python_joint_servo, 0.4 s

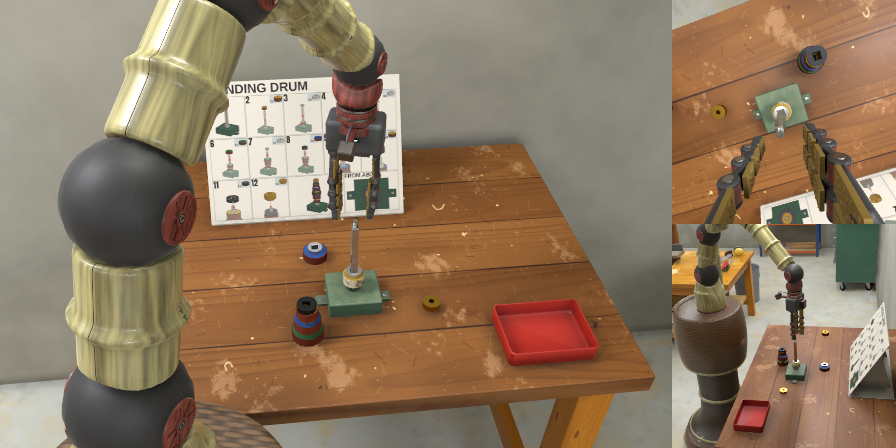R joints 17 15 26 89 0 49 -15, 591 -169 1026, 0 0 -100, 3 100 0, 44. Torso joints 256. Camera -368 -258 1783, 76 9 -64, 13 -99 1
arm.servo_j([0.295, 0.267, 0.459, 1.551, 0.001, 0.856, -0.262])
arm.gripper.move(0.044)
torso.move(0.256)

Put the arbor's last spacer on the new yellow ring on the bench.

arm.servo_j([0.305, 0.350, 0.528, 1.548, -0.001, 0.713, -0.271])
